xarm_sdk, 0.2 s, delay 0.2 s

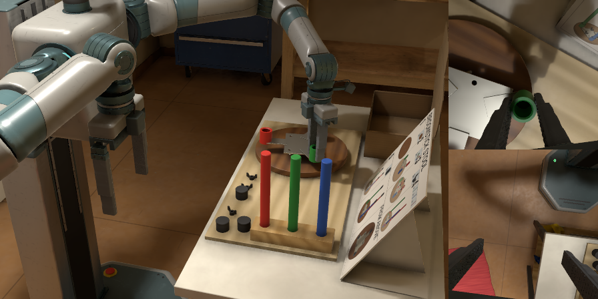R 331 -390 329, 0 1 -100, 2 100 1, 128. L 609 241 85, 0 -1 -100, 58 -81 1, 37. Base. Camera 776 -1236 944, -25 83 -50, 96 27 -2
right.set_servo_cartesian([331.0, -389.6, 329.5, 179.7, 0.1, 178.6])
right.set_gripper_position(850)
left.set_servo_cartesian([608.6, 241.2, 85.5, 179.4, 0.3, 35.5])
left.set_gripper_position(243)
base.move(0.0, 0.0, 0.0)

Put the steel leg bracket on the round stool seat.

right.set_servo_cartesian([331.1, -389.1, 329.9, 179.7, 0.2, 178.6])
left.set_servo_cartesian([600.6, 262.1, 87.2, 181.2, 0.8, 30.5])
left.set_gripper_position(176)
